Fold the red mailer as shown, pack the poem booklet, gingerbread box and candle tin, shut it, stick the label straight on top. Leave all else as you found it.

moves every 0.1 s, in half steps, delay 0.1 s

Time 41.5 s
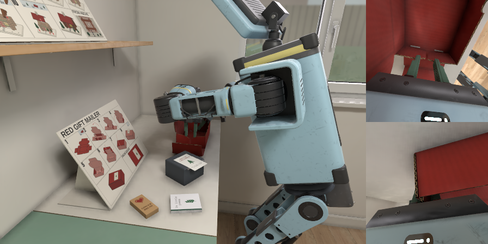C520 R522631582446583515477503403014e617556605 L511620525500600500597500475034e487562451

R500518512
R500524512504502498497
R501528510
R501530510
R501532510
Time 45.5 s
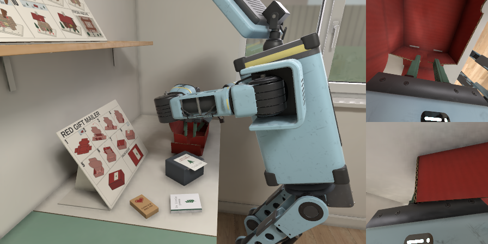C520 R522633583450584519478509403015e614558605 L511620525500600500597500476033e488562452

R497512498492500509508
hold
hold
hold
R498520503 L499488502
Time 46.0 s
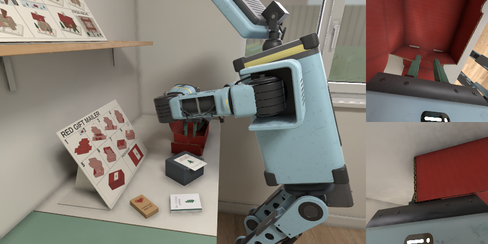C520 R521632582447584513477501403015e616558605 L511620525500600500597500476033e488562452

R498522503 L498468499500506500516
L497466494501534505500
R499524502 L497476485501564510528
L497484477502578513500
L496490475501582514517
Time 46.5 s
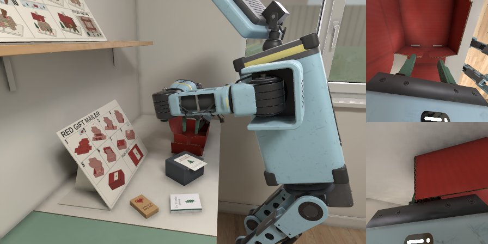C520 R521632582447584513477501403014e616558605 L511613523496600501588504453062e486558450

L497494473499582513500
L497496473500582512517
L495498472500582512500
L496500470500582512517
L496502470500582512500
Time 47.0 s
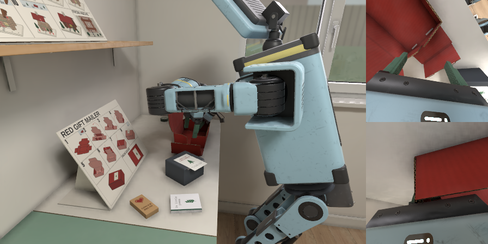C520 R521632582447584513478501403014e616558605 L510611515487599510530513406095e481552442

L496504475500576512500
L497504485500548507500
hold
hold
hold
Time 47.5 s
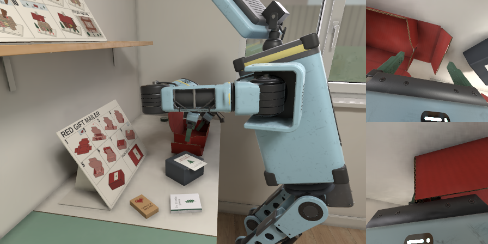C520 R521632582447584513478501403014e616558605 L510612510486597518478514404110e478550434

hold
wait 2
L498502503
L497502505
hold
hold
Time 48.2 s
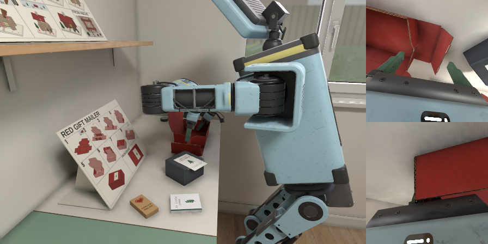C520 R521632582447584513478501403014e616558605 L510612510486598517478514403110e478550434

L497502501
L496508502
L494532506499500497500
L492556514497502494500
L498562524
L503556532
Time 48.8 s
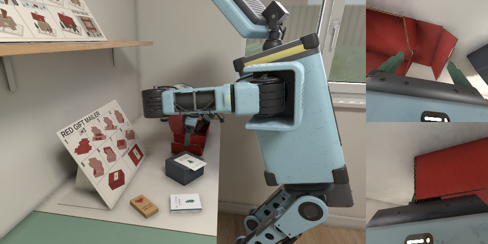C520 R521632582447584513478501403014e616558605 L508619512489598516478513403110e479553435

L505568528
L502578520
L502556520
L503520523
L501502519
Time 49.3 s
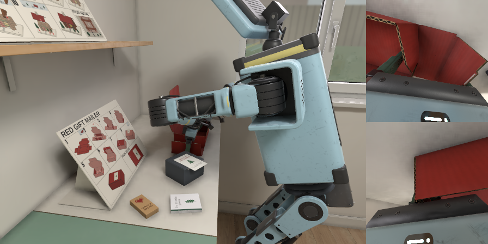C520 R521632582447584513478501403014e616558605 L510634518489598515478513403110e483563441

L501498514504500500500
L501476514518500497500
L502452517533502491500
L504434521540502491500
L507430527542502492500
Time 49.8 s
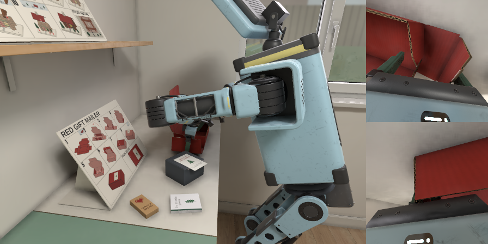C520 R521632582447584513477501403015e616558605 L510628519492596528479526406110e482562437

L508432537543500490500
L508442537540500491500
L502472504527500493500e494506450
L494504466
L489530459503500499500
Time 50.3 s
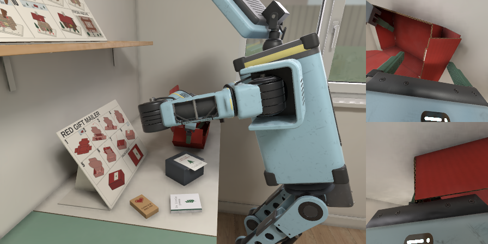C520 R521632583447584513477501403014e616558605 L511615522497585553481551416110e478561425

L493548473496500500500
L496558484493500500500
L496552491
L500530507508500498500
L503500527521500496500
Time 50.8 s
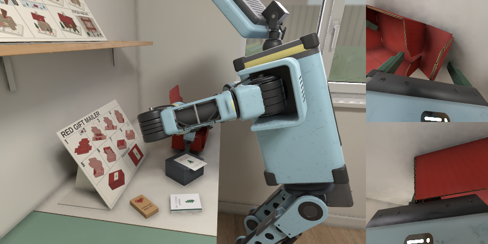C520 R521632582447584513477501403014e616558605 L509627516497586551481550415110e479567418

L504466533526498499500
L505442528525494505500
L504440533521490508500
L507454543518488508500e505510528
L509474552518488508500
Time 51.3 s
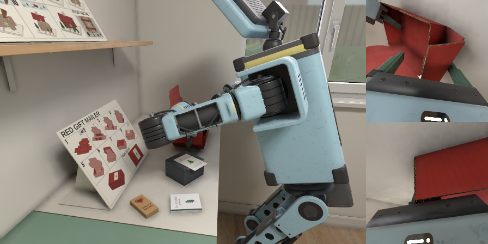C520 R521632582447584513478501403015e616558605 L511616523492573568483566427110e481571416

L512490551517490507500
L506500534
hold
hold
L498502503502500501500
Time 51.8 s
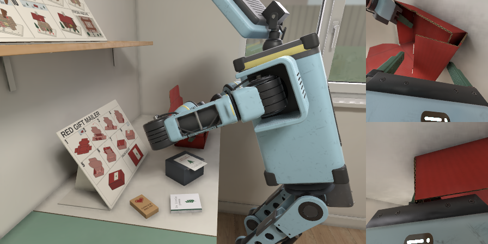C520 R521632582447584513478501403014e616558605 L513614531485567573485572432110e483575424

hold
hold
L498502503500500500463
hold
hold
